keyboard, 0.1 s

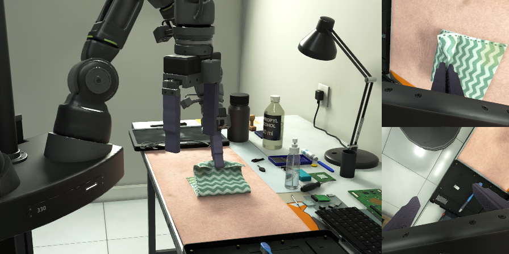R 5 237 782, 0 100 0, 54 0 84, 110. L 80 440 1194, 11 86 -50, -18 51 84, 4. Camera 514, 0 27 96, 100 -1 0

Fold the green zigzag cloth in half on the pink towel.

L> a1 f8 w9 k2 x3
